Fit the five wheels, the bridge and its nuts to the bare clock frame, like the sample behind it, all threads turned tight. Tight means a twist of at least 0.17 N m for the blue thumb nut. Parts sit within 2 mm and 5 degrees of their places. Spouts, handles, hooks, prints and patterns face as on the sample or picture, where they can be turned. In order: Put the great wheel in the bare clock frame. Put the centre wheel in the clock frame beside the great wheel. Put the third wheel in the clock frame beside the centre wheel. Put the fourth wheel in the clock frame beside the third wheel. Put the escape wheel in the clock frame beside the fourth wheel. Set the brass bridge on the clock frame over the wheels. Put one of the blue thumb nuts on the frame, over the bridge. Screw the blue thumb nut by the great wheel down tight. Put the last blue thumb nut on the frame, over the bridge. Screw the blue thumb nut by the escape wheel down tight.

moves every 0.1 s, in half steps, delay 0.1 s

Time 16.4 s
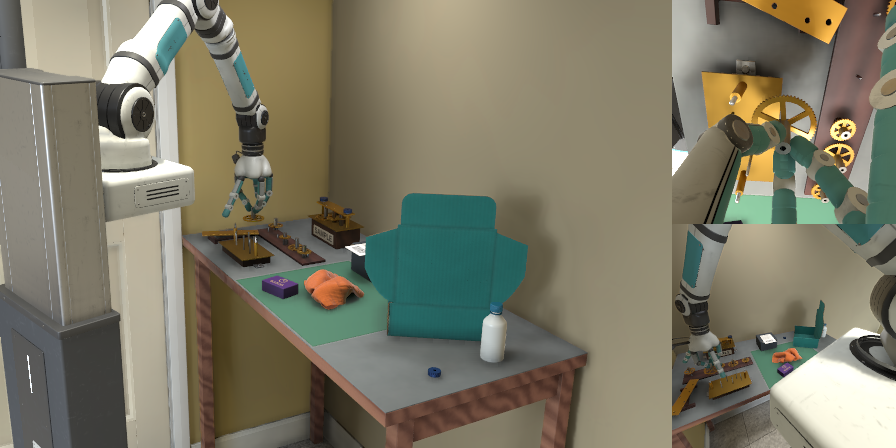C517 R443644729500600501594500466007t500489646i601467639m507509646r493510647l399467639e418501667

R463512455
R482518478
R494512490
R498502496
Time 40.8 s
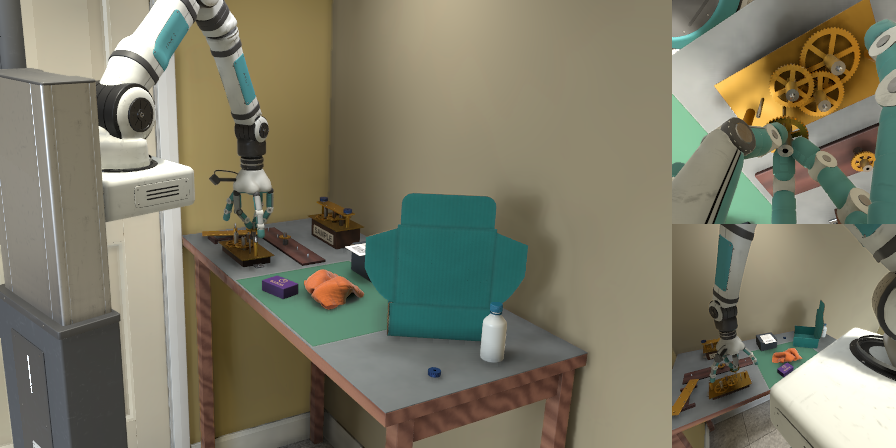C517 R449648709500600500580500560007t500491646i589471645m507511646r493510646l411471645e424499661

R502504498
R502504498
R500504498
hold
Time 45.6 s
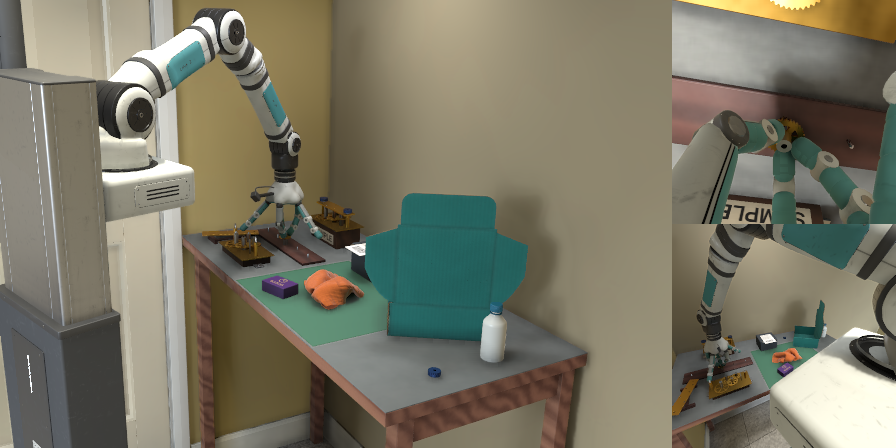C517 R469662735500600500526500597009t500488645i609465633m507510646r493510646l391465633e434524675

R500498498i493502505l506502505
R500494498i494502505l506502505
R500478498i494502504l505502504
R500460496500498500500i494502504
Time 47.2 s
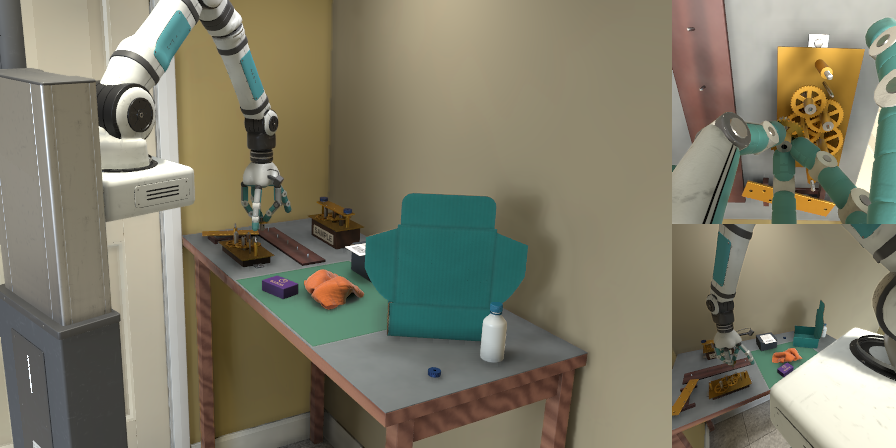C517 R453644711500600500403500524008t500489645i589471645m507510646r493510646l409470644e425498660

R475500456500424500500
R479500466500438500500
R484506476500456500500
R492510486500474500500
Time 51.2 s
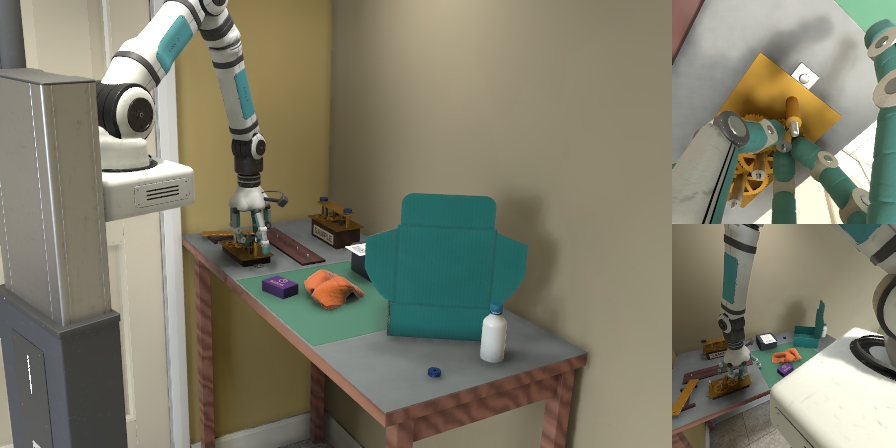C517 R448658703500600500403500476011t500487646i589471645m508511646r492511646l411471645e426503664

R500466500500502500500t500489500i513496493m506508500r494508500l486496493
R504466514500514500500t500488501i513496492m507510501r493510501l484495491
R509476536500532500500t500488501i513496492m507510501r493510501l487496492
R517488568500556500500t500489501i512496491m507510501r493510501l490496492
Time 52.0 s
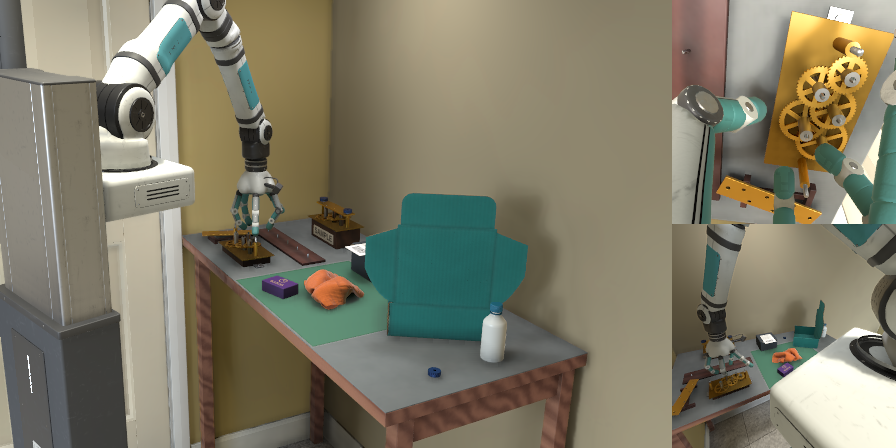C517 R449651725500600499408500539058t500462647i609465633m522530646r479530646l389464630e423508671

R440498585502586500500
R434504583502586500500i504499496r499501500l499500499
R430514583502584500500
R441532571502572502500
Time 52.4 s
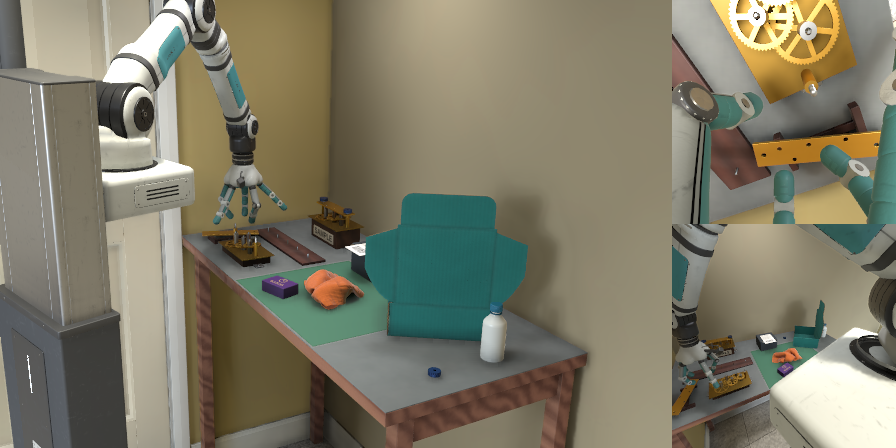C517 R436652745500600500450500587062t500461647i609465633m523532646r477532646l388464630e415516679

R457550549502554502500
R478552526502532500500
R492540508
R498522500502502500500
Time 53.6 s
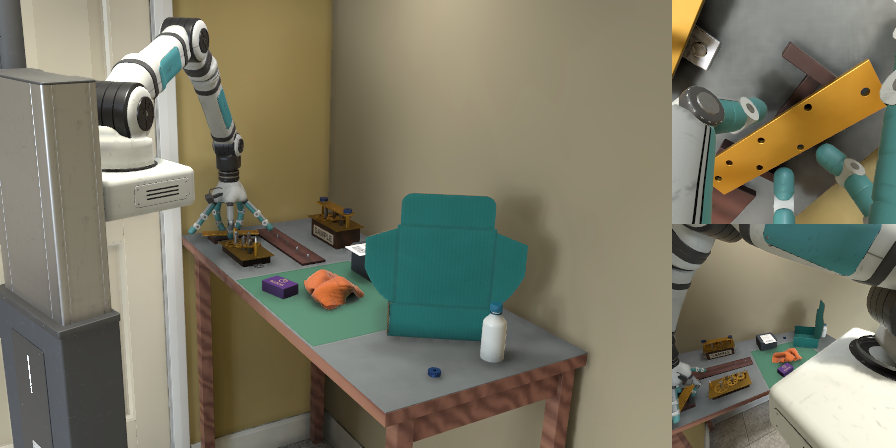C517 R428668755500600500483500598052t500467647i609465632m520528646r480528647l387464629e412530686

Rt500505500r503496500
Rt500505500m497496500r503496500
Rt500505500m497496500r503496500
Rt500501500m497496500r503496500
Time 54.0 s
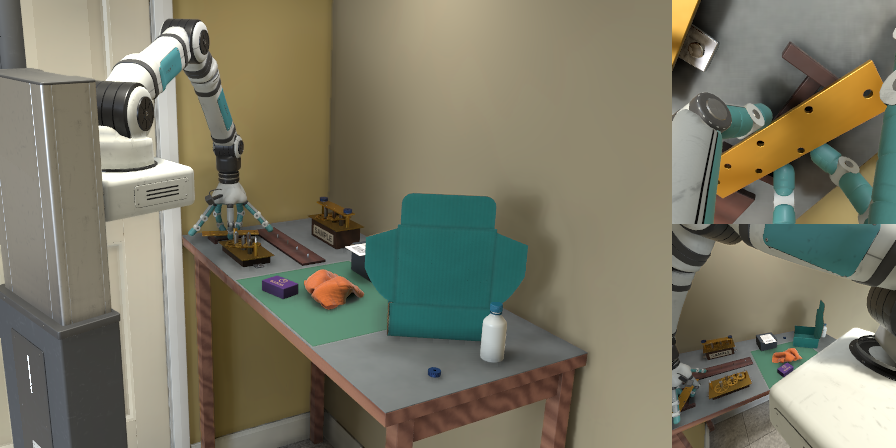C517 R428668755500600500482500598042t500472647i609465632m517524647r483524647l387464629e412531687

Rt500502499m500499500r500499500
Rt500507497i502499498m498496498r502496498l502500502
Rt500513494i499500501m496493496r505493496l506502505
Rt500515493i496501503m494491495r506490495
Ri494502505l506502505
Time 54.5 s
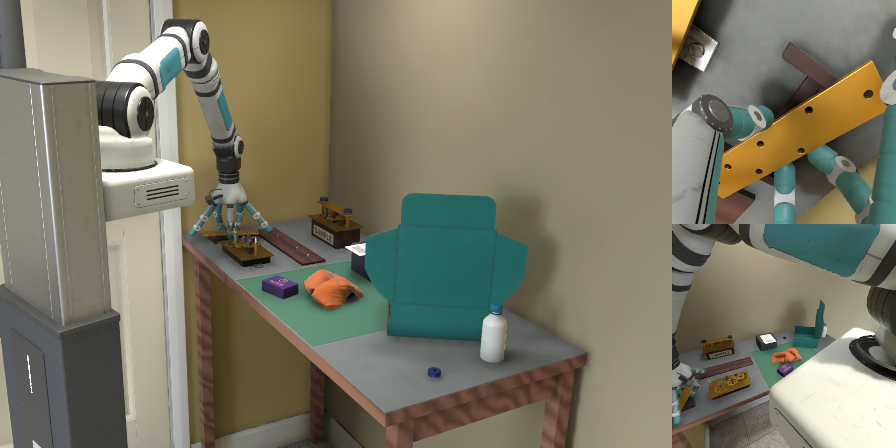C517 R428668755500600500482500598038t500474646i608465634m515523646r485523646l392465633e412531687

R500494498i494502505m495490496l506502505
R500488498i494502505m496490496r503490496l506502505
R500474498i496501503m497489496l506502504
R502458496500502500500l506502504
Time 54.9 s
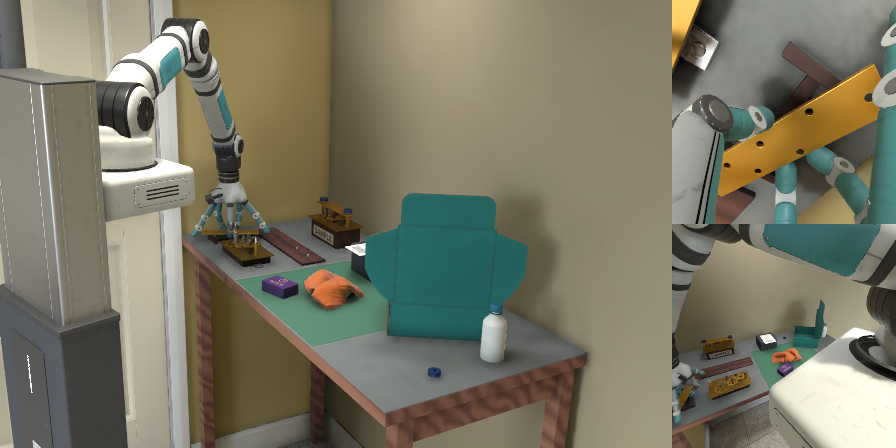C517 R428666755500600500482500598037t500474646i601467639m514523646r486522646l398467638e412529686

R504438486500508500500r502490496l507502504
R508430474500520502500l507502504
R519436450500542502500
R529452427498564500500m498489496l505502503
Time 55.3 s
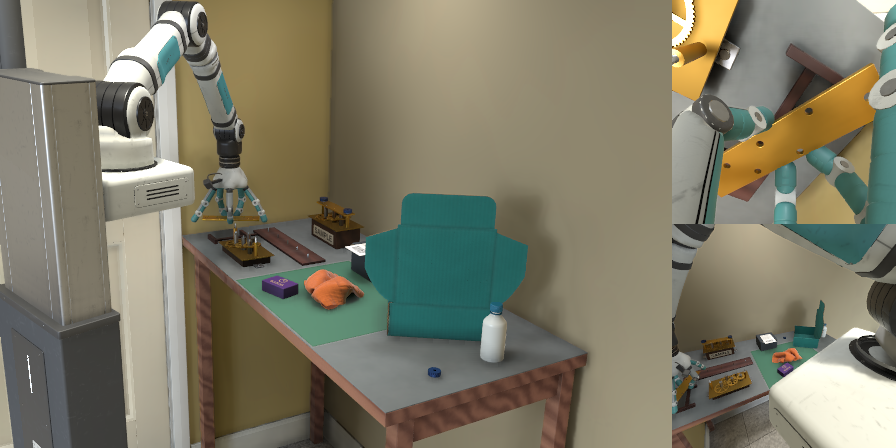C517 R430654749500600501500499600037t500474646i600467640m515523646r486522646l406469643e413517680

R538470409498578500500
R540484403500584500500
R538492403500584500500
R536496409498580500500i499500500m498488496r501489496l501500500
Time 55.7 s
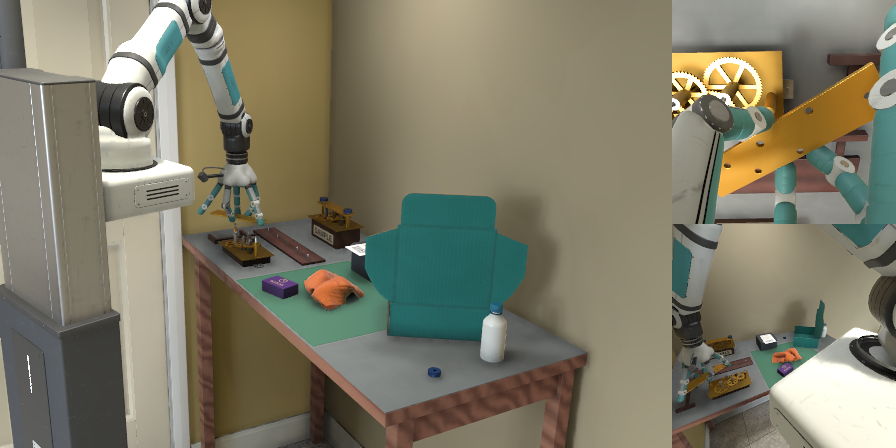C517 R438650729500600501557500582037t500474646i600467640m515523646r486522646l409471645e417506670

R530498421498570500500
R523500436500556500500
R515504458500534500500i496501502m499488495l501500500
R508510476498518500500i494502503r501489496
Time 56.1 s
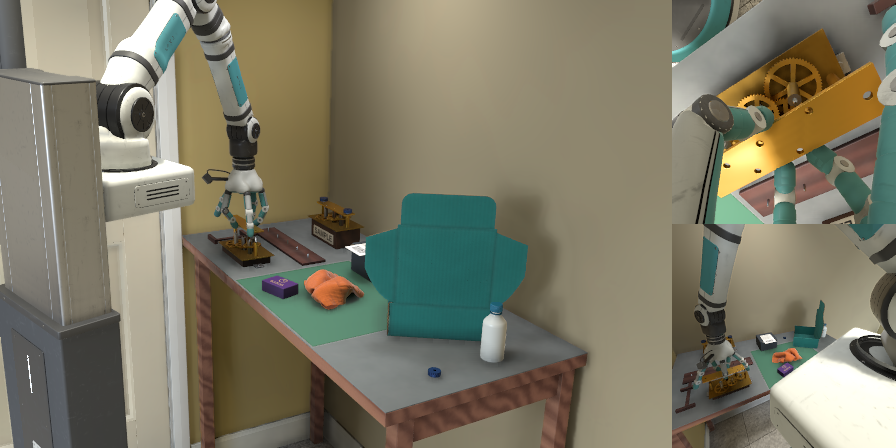C517 R443650716500600501586500552037t500474646i598468640m515522646r485522646l410471645e421502665

R504508490
Ri495502503
Ri495502502
hold
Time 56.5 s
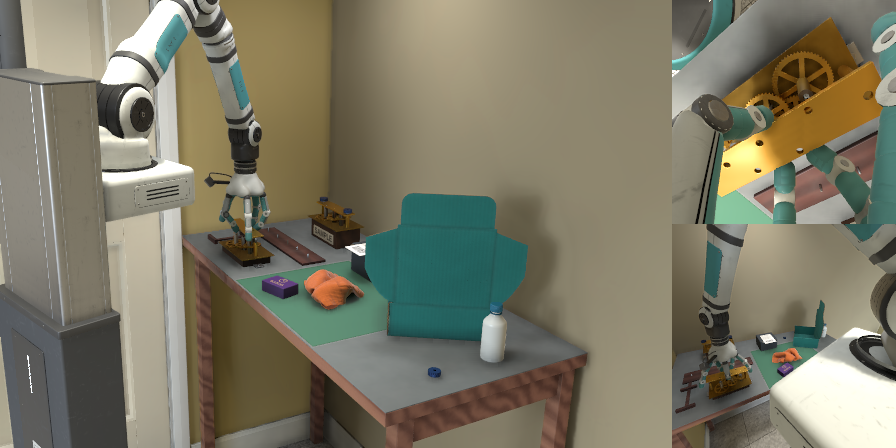C517 R444652715500600500587500549037t500473647i592470644m515522646r485521646l411471645e422502666

hold
R500498500500498500500
R500500500
R500502500502498500500
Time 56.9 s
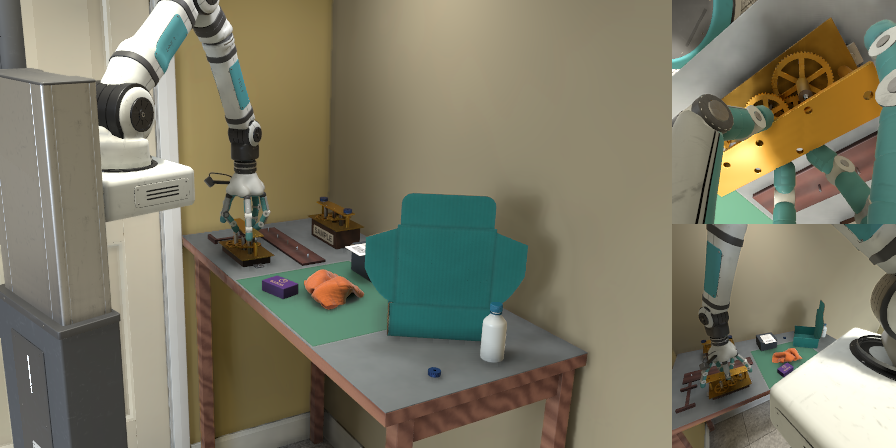C517 R444652715500600499587500550037t500473647i589471645m515522646r485521646l411471645e422503666

R500504498m500488496r500489496
R500504498
R500502498
R500502498
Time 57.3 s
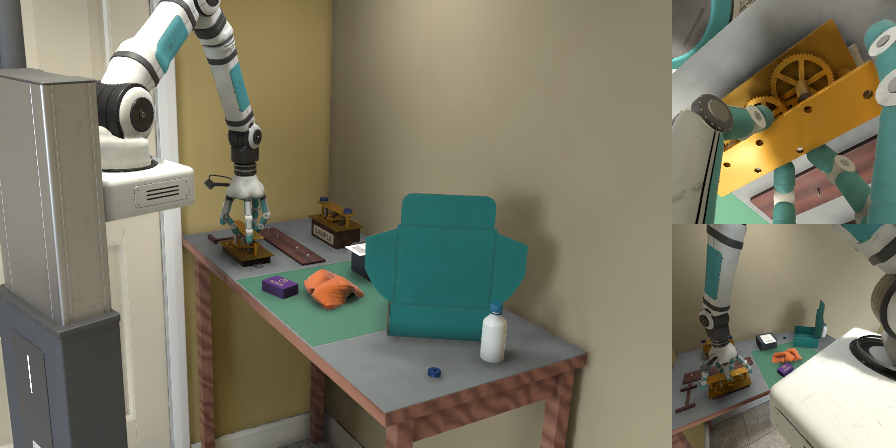C517 R444654715500600500587500550037t500473647i589471645m516521646r485521646l411471645e422504667

hold
hold
R500498498
hold
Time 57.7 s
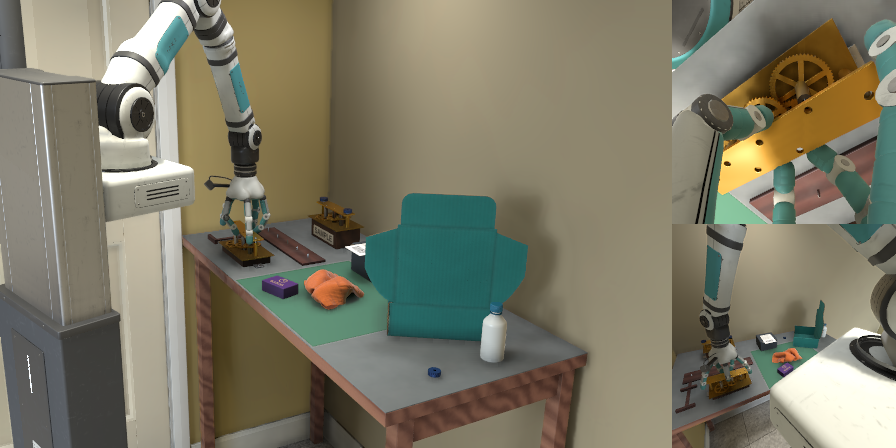C517 R444654715500600500587500550037t500473647i589471645m516521646r485521646l411471645e422504667

hold
R500500496r499489497
R500506496
R500508496
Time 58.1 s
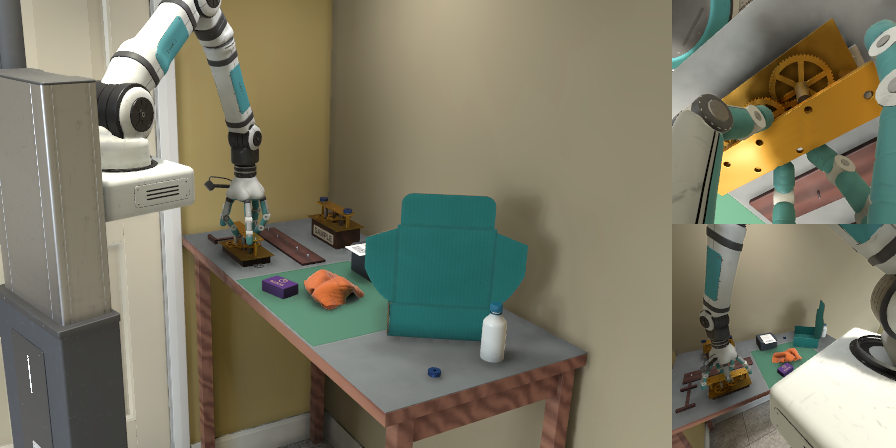C517 R444655715500600500587500550037t500473647i589471645m516521646r484521646l411471645e422505668

R500506498
R500502498
R500500498
hold
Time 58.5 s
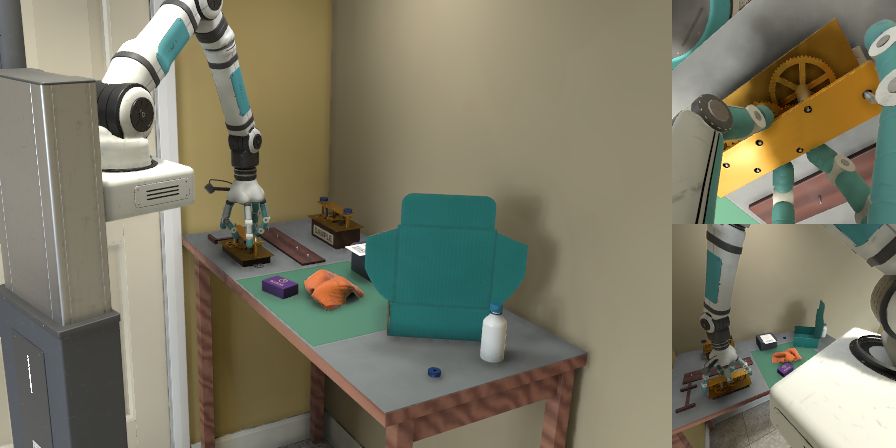C517 R444657715500600500587500550037t500473647i589471645m516521646r484521646l411471645e423505668

hold
R500498498m499489496r500490496
Rt500504500i500500501m503499501r497499501
Rt500482505i499501501m515514505r485515505l502501501
Rt500459506i497501502m528536505r475532506l503501502
R500500496t500444500m527540502r472541502
Rt500461497m520533497r476538496l502501501
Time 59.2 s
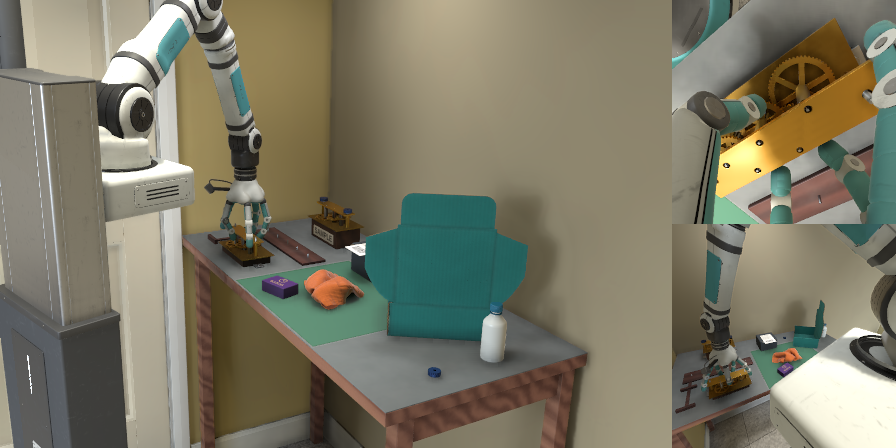C517 R444657715500600500587500550092t500445653i588472646m534543653r467541653l412472646e423506668

Rt500476494m514523494r485525494
Rt500489496i499500500l502501500
Rt500492497
hold
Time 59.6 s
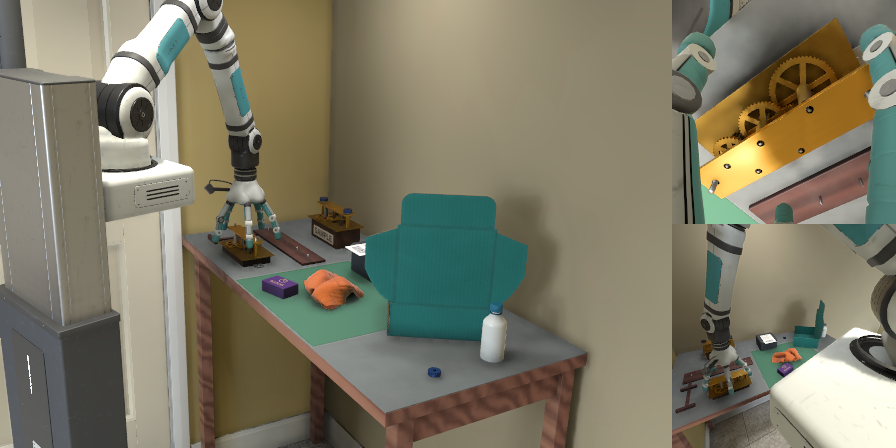C517 R444657715500600500587500550158t500411647i586472647m552571647r448572648l414472646e423506668

R500492498t500506500i498501500m499499500r501499500
R500472498t500511500i495502500m497496500r503496500
R500448498t500512500i492503500m495493500r505493500
R504426494500498500500t500509499i491503499m494492499r506492499
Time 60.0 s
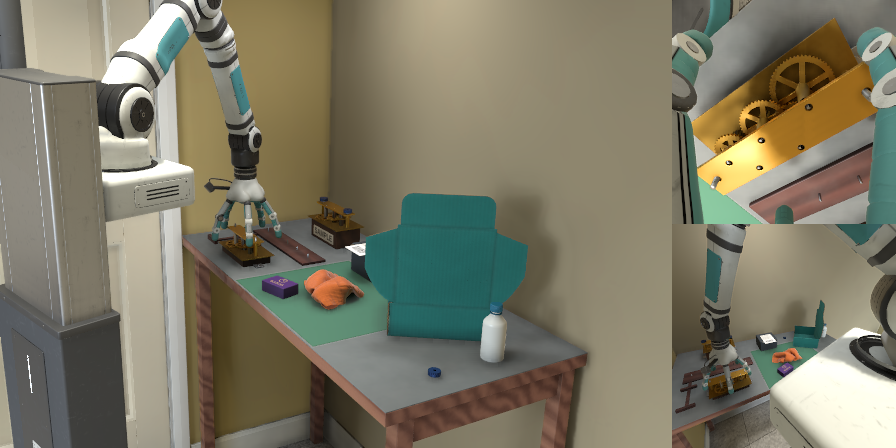C517 R444653715500600500587500550153t500418647i582474647m550569647r450570648l415472646e422502665

R514416488504494498500t500507500i490503500m494492500r505492499
R536424477512486492500t500505500i490503500m494492500r505492499
R557442465520478486500t500504500i490503500m494491500r505492500
R573466457522472480500t500504500i489503500m494491500r506492500
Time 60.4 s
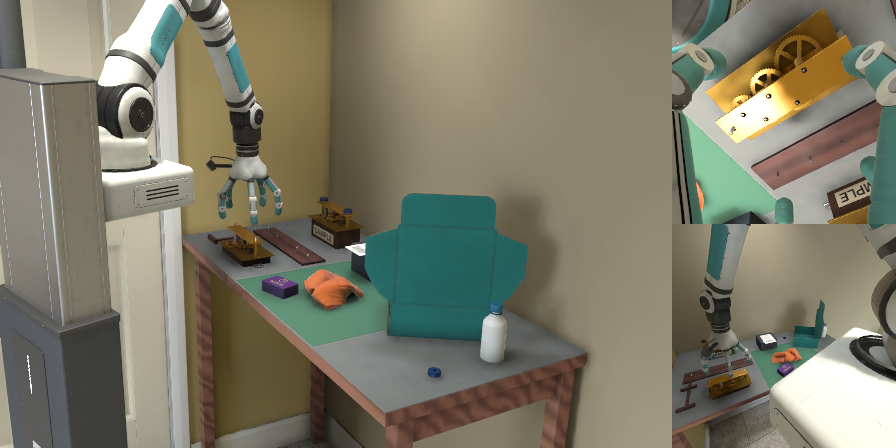C517 R449637712504600507582493556131t500427647i570477647m543559647r457559647l415472646e420491653

R579484453522470474500t500505500i489504500m494491500r507491500
R581496452519470472500t500505500i489504500m494491500r507491500
R583498452515470470500t500506500i489504500m493491500r507491500
R585500452509472470500t500506500i489504500m493491500r507491500
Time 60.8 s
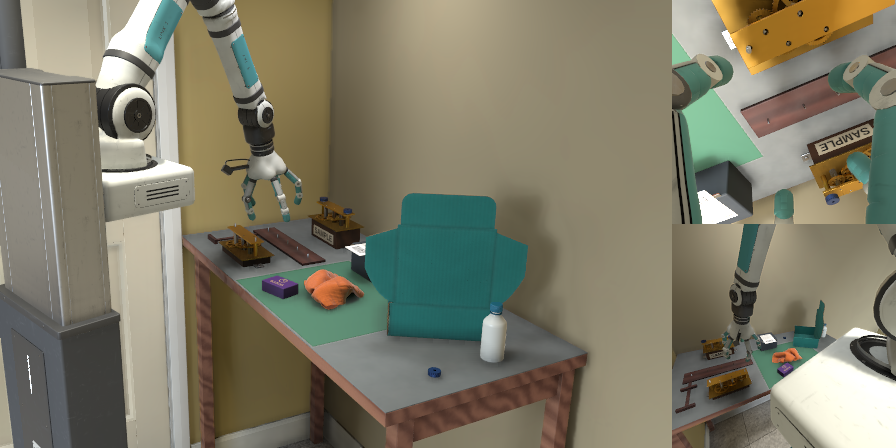C517 R467634703518595525564470570109t500432647i557482647m536549647r465549647l415472646e424487644

R583500452501472472500t500506500i489503500m493491500r507490500
R585500452494472476500t500506500i489504500m493490500r507490500
R589498452490472478500t500507500i488504500m493490500r507490500
R589498450486474482500t500507500i488504500m493490500r507490500
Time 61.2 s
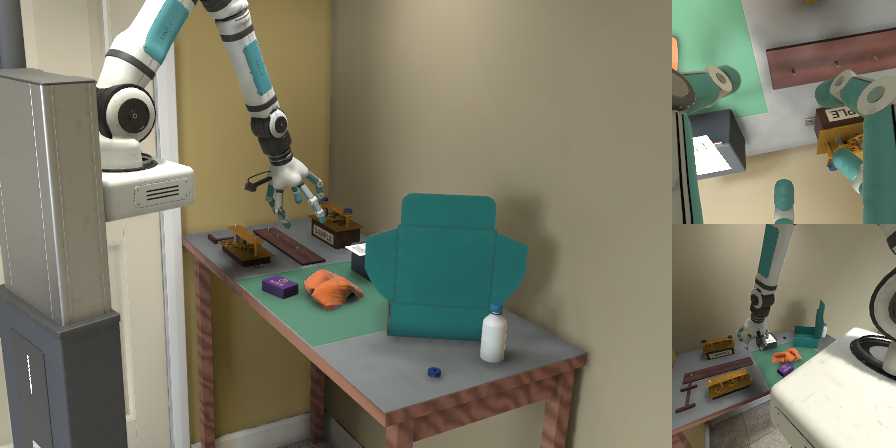C517 R485634694530591530541460582086t500440647i544486647m527538647r473538647l415472646e432489640

R589496452484474484500t500508500i488503500m493490500r507490500
R589496452482474484500t500509500i493502500m493491500r507491500
R589496452482474484500t500510500i495502500m496495500r503495500
R587496452482474486500t500511500i496501500m497496500r503496500
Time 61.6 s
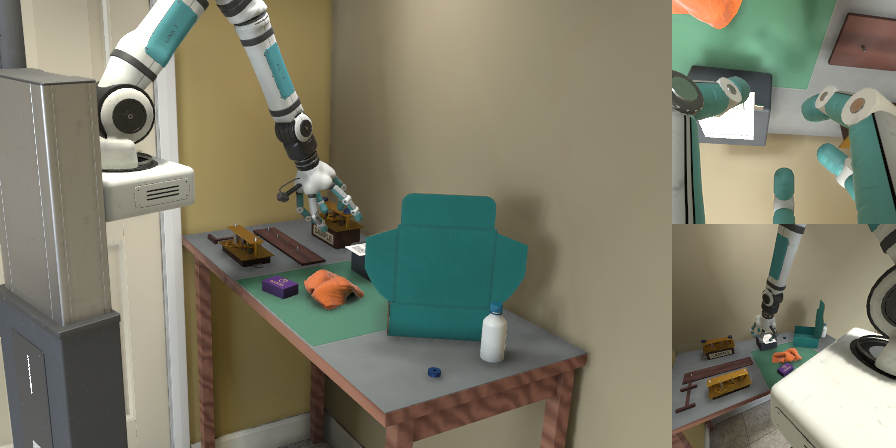C517 R504634684536590526518467593061t500450647i532489647m519527647r481527647l415472646e439491637

R587494452482474486500t500511500i497501500
R589494454482472490500t500511500
R589496454480472494500t500511500
R589494454480472502500t500502499i496501498m498497498r502497498l507502502
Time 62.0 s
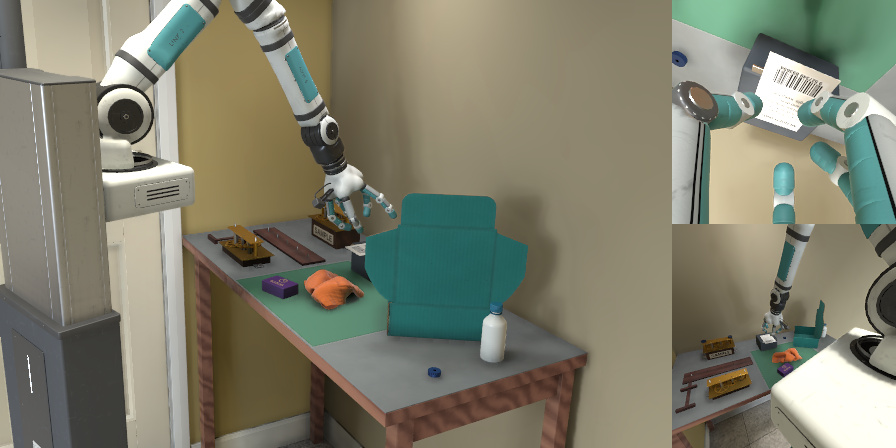C517 R523634675540590520496480598048t500464647i529491647m517524647r482524647l415472646e447495633

R593494452476468508500t500504498i491503496m495493496r505493496l514504503
R589498454476468514500t500502500i501500500m500501500r500501500l503501500
R585500456476470520500i503499501m502503501l502500499
R581500460478472524500t500502501r497504502l502501498
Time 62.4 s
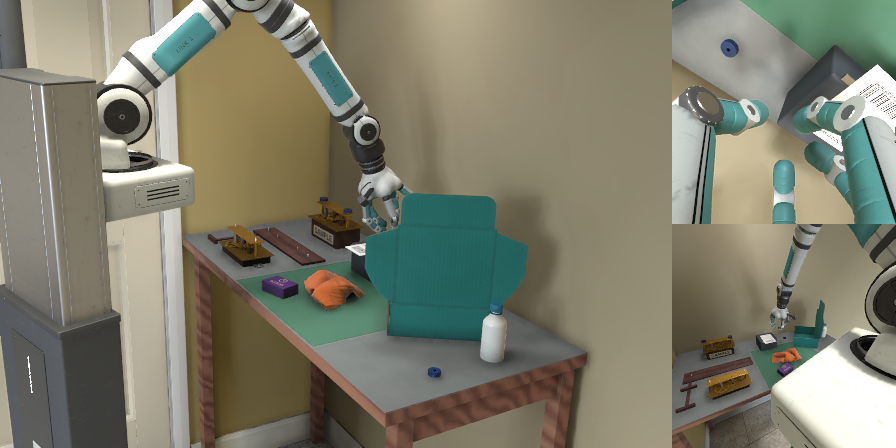C517 R542634665528595513475495597040t500469646i525492645m515521645r485521645l423475648e458504630

R575504461480472526500l507502499
R567514465484474526500l509503499
R559524471490478522500l510503500
R540528479494486516500l510503500
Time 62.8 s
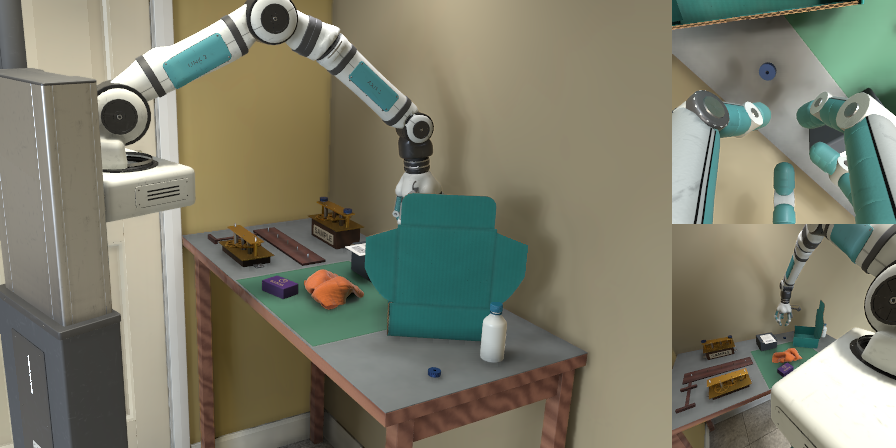C517 R557637656507600503456501590043t500470646i528491646m517524646r483524646l430477646e471523629

R522526486496492510500l511504500
R510524494498494504500l511504500
R506526498l511504500
R502528498500498500500l511503500
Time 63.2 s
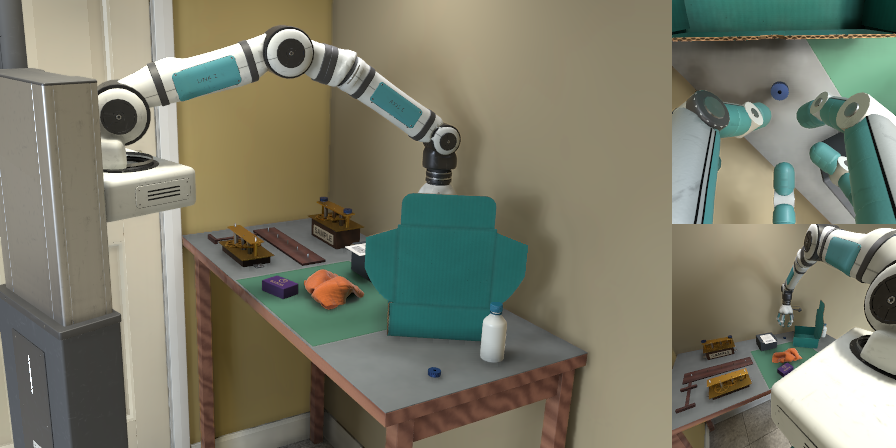C517 R562643654500600500450500587043t500470646i528491646m517524646r483524646l443482646e475534628

R500530498l511503500
R500530500l511504500
R498530500l511504500
R498528500l511504500
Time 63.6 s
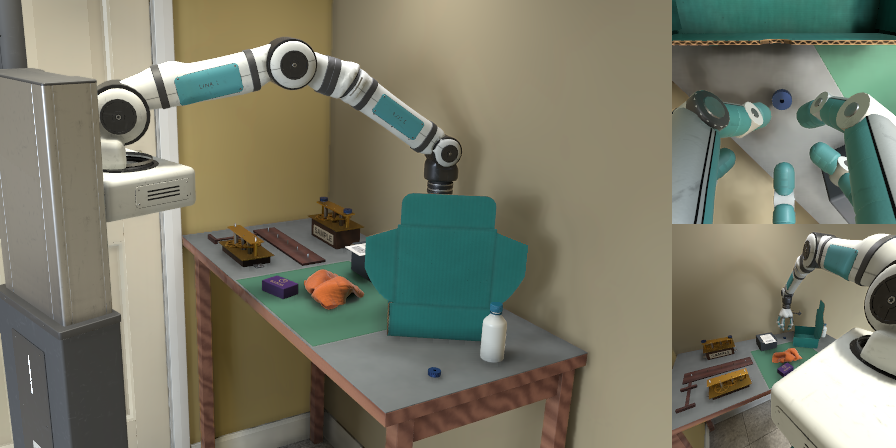C517 R563650654500600500450500586043t500470646i528491646m517524646r483524646l456486647e477539629

R496528500l511504500
R496528500l511503500
R498524500t500504498i495502498m497495498r503495498l503501498
R498516500t500499500i500500501m501500500r500501500l501500500
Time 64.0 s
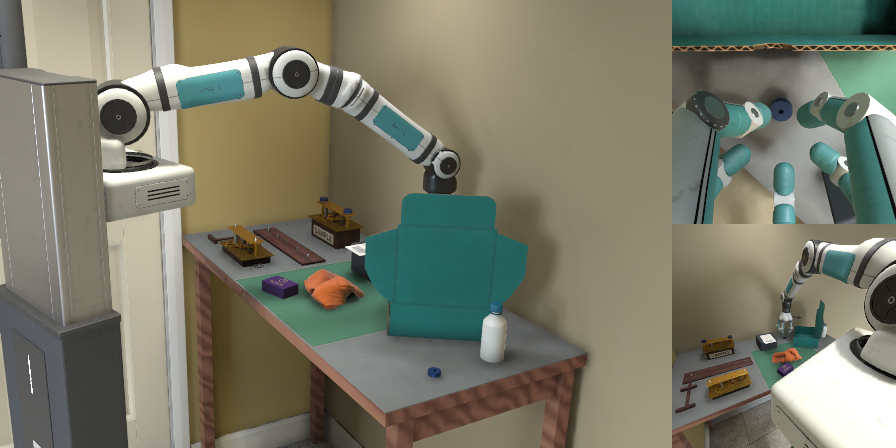C517 R562657654500600500450500586043t500470646i528491646m517524646r483524646l468490647e478543629

Rt500499500m501501500r499501500l503501500
Rt500498501m501502501
hold
Ri501500500
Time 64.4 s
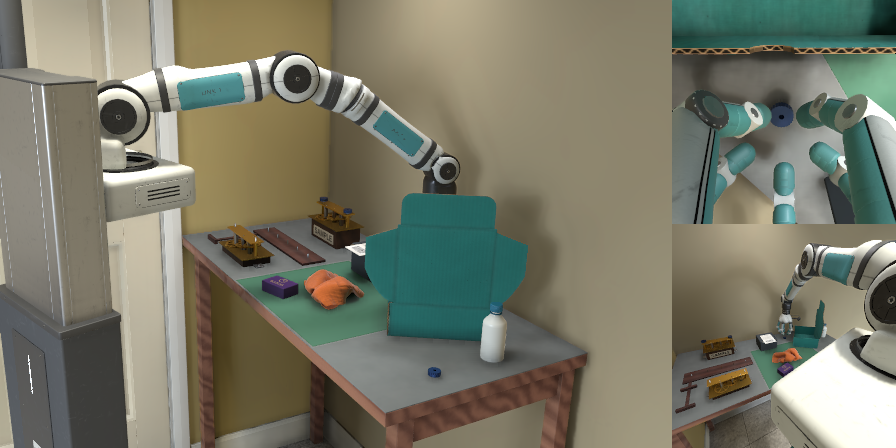C517 R563658654500600500450500586043t500470646i528491647m517524646r483524646l471491646e478544629

hold
hold
R496498500
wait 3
R500514500
R502532500
